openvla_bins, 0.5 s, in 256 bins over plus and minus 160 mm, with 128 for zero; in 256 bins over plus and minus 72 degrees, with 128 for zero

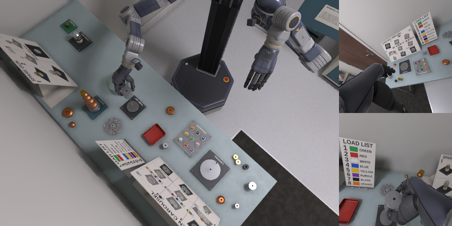R -206 -102 1188, 18 65 74, -90 41 -14, 28, tips 15 16 124, 15 72 125, 6 45 62, -10 42 56, -22 42 51. L 331 -157 997, 0 33 94, 42 -86 30, 96, tips 15 12 123, 21 -106 124, 4 -106 125, -13 -107 122, -28 -104 102. Base. Camera 1300, 0 -33 -94

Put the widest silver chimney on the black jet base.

127 153 199 128 128 128 33 128 128 128 128 128 128 128 128 128 128 128 128 128 128 128 128 128 128 128 128 128 255 128 128 128 128 128 128 128 128 128 128 128 128 128 128 128 128 128 128
